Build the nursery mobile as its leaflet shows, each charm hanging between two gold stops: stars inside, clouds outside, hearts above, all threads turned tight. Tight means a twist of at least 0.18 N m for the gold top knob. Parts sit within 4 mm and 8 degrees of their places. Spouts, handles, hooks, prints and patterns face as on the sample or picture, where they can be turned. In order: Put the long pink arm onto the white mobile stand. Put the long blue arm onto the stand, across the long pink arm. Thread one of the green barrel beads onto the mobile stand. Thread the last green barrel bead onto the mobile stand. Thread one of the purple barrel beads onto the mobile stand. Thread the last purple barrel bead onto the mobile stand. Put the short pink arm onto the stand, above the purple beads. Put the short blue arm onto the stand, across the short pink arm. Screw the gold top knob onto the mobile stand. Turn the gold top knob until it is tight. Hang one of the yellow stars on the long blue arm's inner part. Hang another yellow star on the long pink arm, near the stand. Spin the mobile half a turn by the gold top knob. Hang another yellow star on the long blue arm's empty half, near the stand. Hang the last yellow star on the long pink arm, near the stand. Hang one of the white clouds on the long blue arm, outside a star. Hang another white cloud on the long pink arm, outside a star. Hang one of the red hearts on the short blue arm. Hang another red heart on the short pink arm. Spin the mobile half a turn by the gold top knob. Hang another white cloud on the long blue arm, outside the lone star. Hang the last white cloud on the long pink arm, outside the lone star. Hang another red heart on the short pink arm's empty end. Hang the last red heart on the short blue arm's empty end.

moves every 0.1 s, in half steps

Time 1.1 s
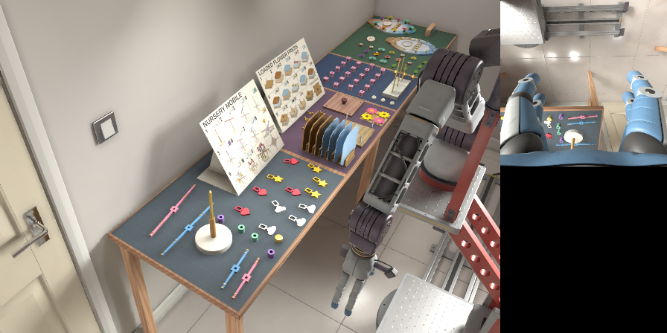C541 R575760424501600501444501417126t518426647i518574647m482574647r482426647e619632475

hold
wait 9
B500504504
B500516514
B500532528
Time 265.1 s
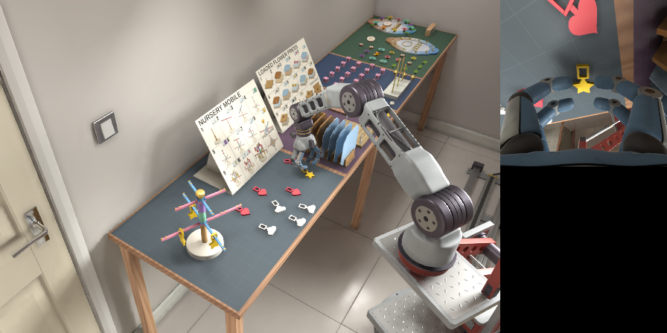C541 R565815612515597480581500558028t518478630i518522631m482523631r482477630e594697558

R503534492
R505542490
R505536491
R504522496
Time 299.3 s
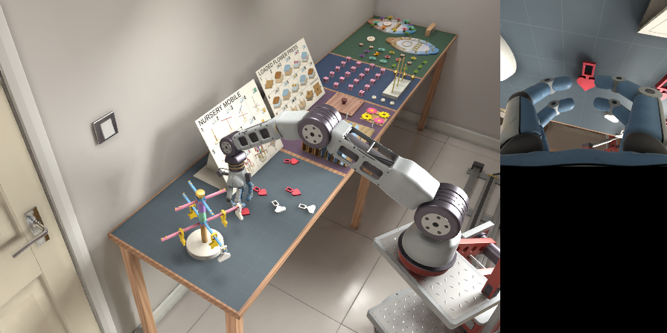C541 R498814554512596475542518589029t518477631i518522631m482522630r482478630e558703527

R490504503528524477500
R494502503519516486500
hold
hold
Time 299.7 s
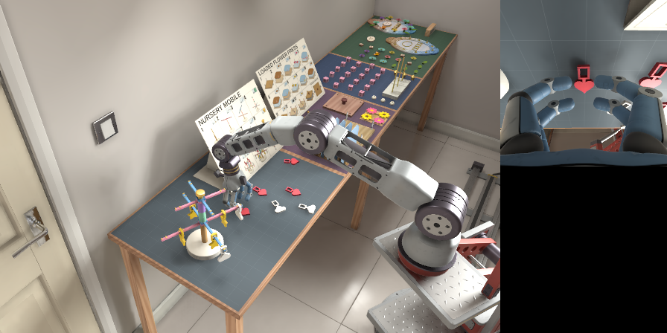C541 R496815555521597487554500584029t518477631i518522631m482522630r482478630e554705523

hold
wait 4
R506518497500500498500
R510534495
R511544493
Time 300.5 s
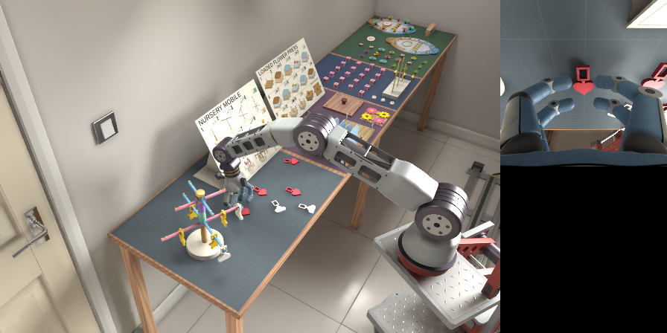C541 R497818554522597487553500585029t518477631i518522631m482522630r482478630e554706523

R510538495
R506526497
hold
hold
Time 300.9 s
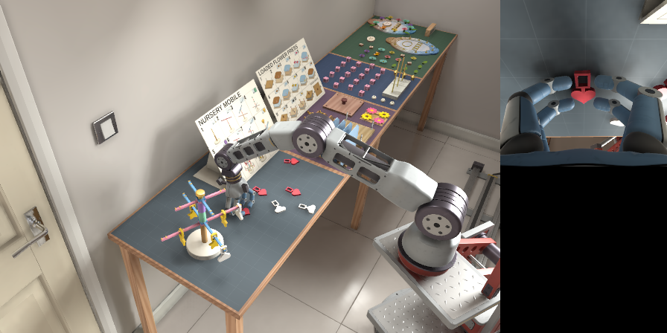C541 R499823554522597487553500585029t518477631i518522631m482522630r482478630e553709523

Rt500504499i500498499m500499500r500501500
Rt500507499i500494499m500495500r500505500
Rt500506500i500495500
Ri500495500m500495500r500505500
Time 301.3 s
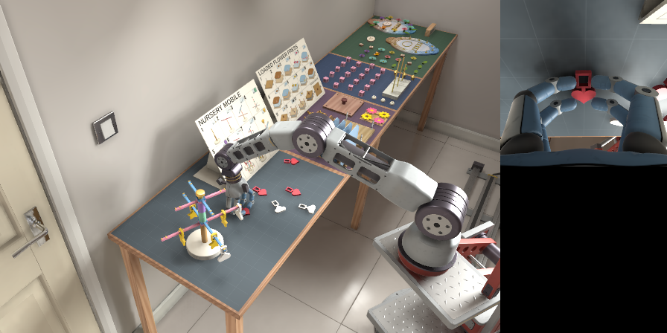C541 R499823554522597487553500585018t518483631i518518631m482518630r482482630e553709523

Rt500502500i500495500m500495500r500505500
Rt500499500i500498500m500495500r500505500
Rt500499499i500497499m500498499r500502499
Rt500501498i500495497m500497498r500503498
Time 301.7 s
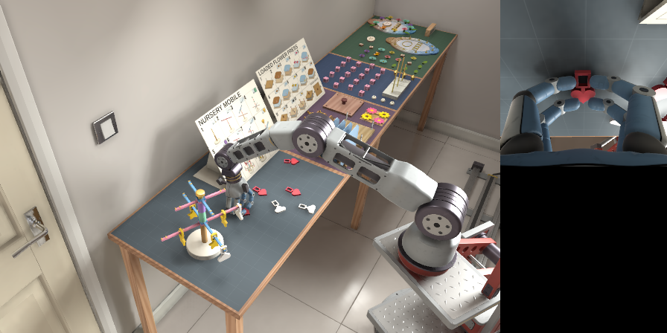C541 R499823554522597487553500584017t518483631i518516631m482514630r482486630e553708523

R498498500i500496497
R492480503t500504499i500495499m500496499r500503499
R478458506502500504500r500503499
R447440509507498515500t500505499i500495499
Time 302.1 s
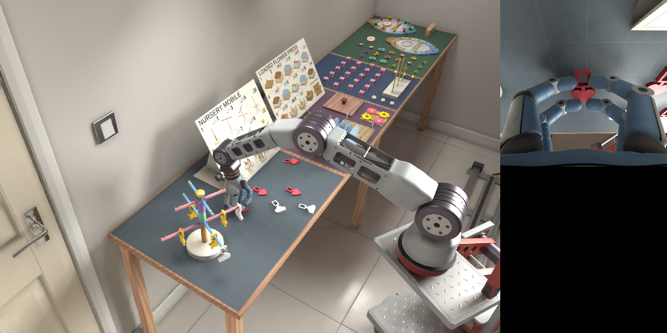C541 R496818554520597488553500585015t518484630i518515631m482510629r482490628e554707523

R415436510510494527500i500494497m500498499
R394434507513494535500i500493497r500502500
R386430506516494539500i500494497m500499500r500501500
R384426502516494539500m500501501r500500501
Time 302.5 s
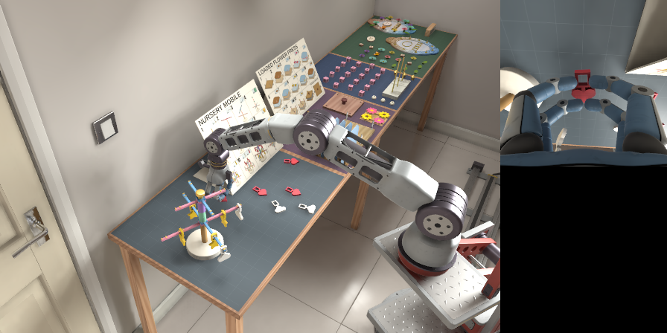C541 R474804556496600497549504587015t518484631i518515631m482509628r482491628e553703519

R386420500516492539500m500500501
R389414498516494539500i500493497
R395410495514494539500
R398408487514494539500i500494497
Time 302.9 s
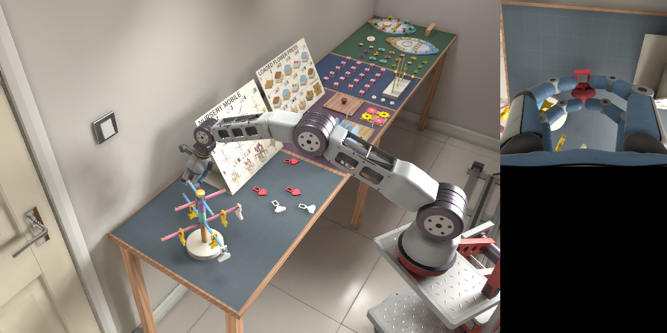C541 R451787555470595506544508590015t518484631i518515631m482509629r482491629e552700515

R402406481514494539500t500503498i500495497m500501500r500499500
R405406468512494541500i500496498
R406410458510494541500t500502499m500502501r500498501
R411414446508494539500
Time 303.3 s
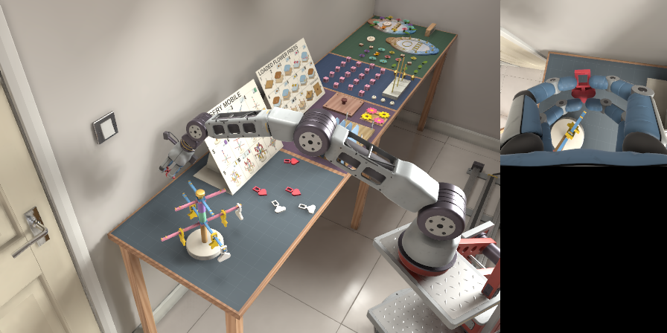C541 R431768549445583511537512592015t518484631i518515631m482510629r482489629e552696509

R412418434506496540500t500504498i500495497m500501500r500501500
R418428419502496540500i500494497m500499499
R423436406500498542500t500505498i500493497m500498499r500503499
R432448396500500540500
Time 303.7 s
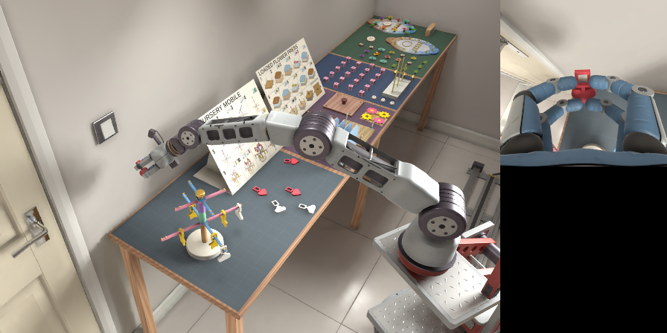C541 R415755534427567511532519593015t518484631i518515631m482510629r482491629e550692501

R444458389497502538500
R461476395495504533500t501504498r500499500
R476490408494504525500i500494498m500501501
R486500433495504516500t500503499i500495498r500498501
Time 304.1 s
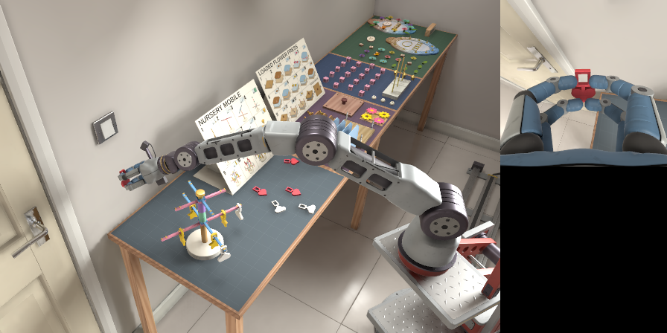C541 R406748512413548511528529591015t519484631i518515632m482509629r482491629e550688490

R494504452497504510500m500502501r500498501
R497504468499504508500
R499506470499504506500t500502499i500496498
R501510468499506506500
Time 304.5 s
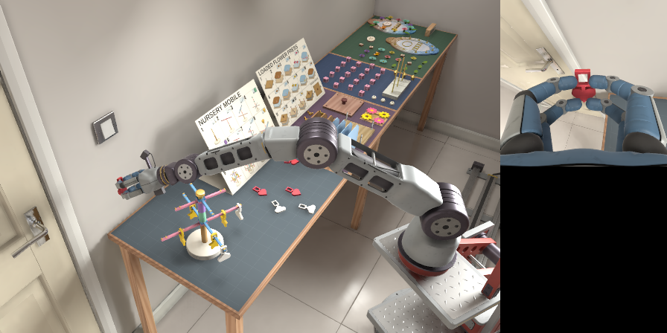C541 R406749506411544513529532590015t518484632i518515632m482511630r482489630e550687486

R506514455497508508500
R515526440497512508500r500499500
R532540427499518510500m500501501
R551550419501524510500
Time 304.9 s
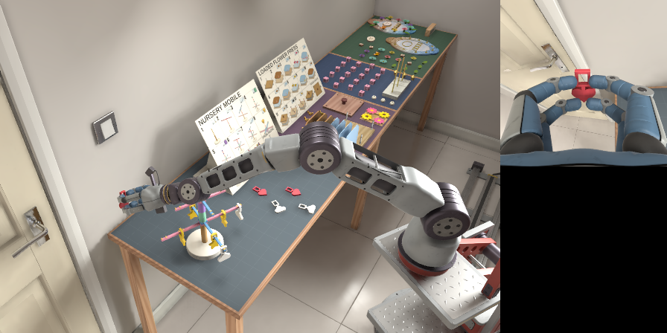C541 R410755492410538521535536587015t518484632i518515632m482511630r482489630e550686478

R575558421503530508500
R596560431507536505500
R614554446512538501500t500503498
R623548461516538497500m500500499
